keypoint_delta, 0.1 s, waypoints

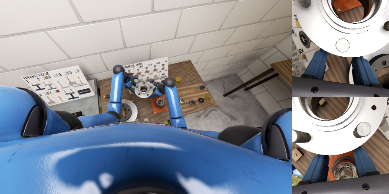R 58 730 348, -39 91 11, 29 1 96, 45. L -94 728 393, 39 91 -12, -28 -1 -96, 45. Base. Camera 917, 0 92 40, 100 0 0

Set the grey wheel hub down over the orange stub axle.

R527487487497498514500497503 L537489488502499502505497491 B500500500
